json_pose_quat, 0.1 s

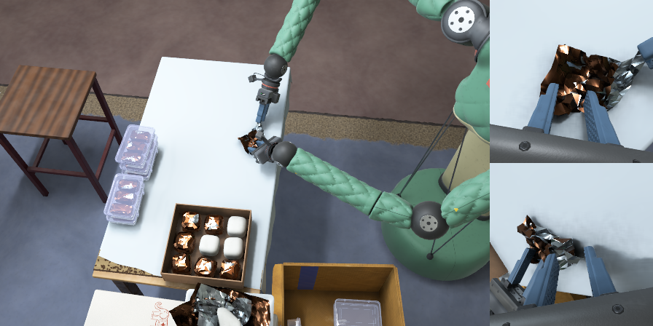R 611 -616 787, 57 29 -77, -68 -35 -64, 32. L 699 -536 767, 5 -77 -64, -100 -6 0, 32. Camera 1296 302 2294, -29 -45 -85, -80 60 -4
{"right": {"position": [0.611, -0.616, 0.787], "rotation": [0.293, -0.801, 0.492, -0.178], "gripper": 0.032}, "left": {"position": [0.699, -0.536, 0.767], "rotation": [0.292, 0.661, -0.619, 0.309], "gripper": 0.032}}

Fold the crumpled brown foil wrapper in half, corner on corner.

{"right": {"rotation": [0.293, -0.800, 0.492, -0.178], "gripper": 0.029}, "left": {"position": [0.699, -0.535, 0.765], "rotation": [0.291, 0.661, -0.619, 0.308]}}
